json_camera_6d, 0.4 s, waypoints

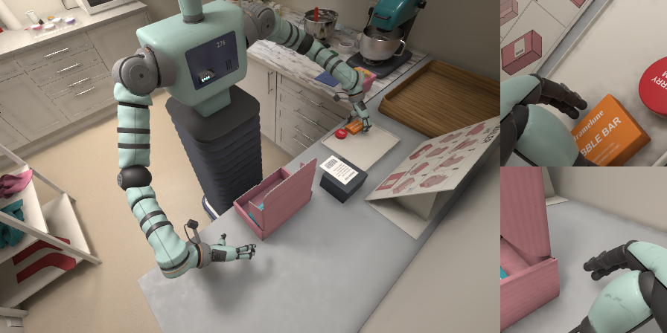R -37 231 711, 35 -6 94, 91 26 -32, 81, tips 13 -10 103, 18 89 104, 3 89 105. L 478 -183 1042, 7 60 80, -57 -63 53, 70, tips 13 2 104, 18 -81 106, 4 -80 106. Base. Camera 1676, -7 -60 -79
{"right": {"position": [-0.037, 0.231, 0.711], "rotation": [0.225, -0.963, -0.148, 0.911, 0.261, -0.319], "gripper": 0.081, "thumb": [0.013, -0.010, 0.103], "index": [0.018, 0.089, 0.104], "middle": [0.003, 0.089, 0.105]}, "left": {"position": [0.478, -0.183, 1.042], "rotation": [-0.821, 0.486, -0.299, -0.566, -0.633, 0.527], "gripper": 0.070, "thumb": [0.013, 0.002, 0.104], "index": [0.018, -0.081, 0.106], "middle": [0.004, -0.080, 0.106]}, "base": [0.000, 0.000, 0.000]}

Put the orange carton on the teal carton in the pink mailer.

{"right": {"position": [-0.036, 0.231, 0.711], "rotation": [0.224, -0.963, -0.149, 0.911, 0.261, -0.319], "gripper": 0.081, "thumb": [0.013, -0.010, 0.103], "index": [0.018, 0.089, 0.104], "middle": [0.003, 0.089, 0.105]}, "left": {"position": [0.477, -0.181, 1.044], "rotation": [-0.821, 0.487, -0.298, -0.567, -0.633, 0.527], "gripper": 0.061, "thumb": [0.013, -0.006, 0.105], "index": [0.018, -0.076, 0.106], "middle": [0.004, -0.075, 0.106]}, "base": [0.000, 0.000, 0.000]}
